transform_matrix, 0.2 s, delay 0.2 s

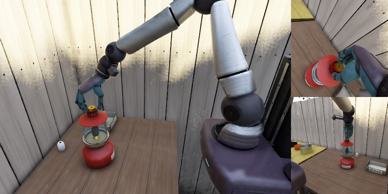R 574 -99 1095, -1 0 -100, 92 40 -1, 38, tips 15 21 125, 21 73 126, 3 74 125, -13 74 121, -28 76 109. Base. Camera 312 483 1457, 8 -88 -46, -100 -9 1
matrix: -0.397 0.918 -0.010 0.574 0.918 0.397 0.000 -0.099 0.004 -0.009 -1.000 1.095; gripper: 0.038; thumb: 0.015 0.021 0.125; index: 0.021 0.073 0.126; middle: 0.003 0.074 0.125; ring: -0.013 0.074 0.121; little: -0.028 0.076 0.109
base: 0.000 0.000 0.000

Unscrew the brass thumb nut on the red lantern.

matrix: 0.218 0.976 -0.004 0.576 0.976 -0.218 -0.001 -0.098 -0.002 -0.004 -1.000 1.096
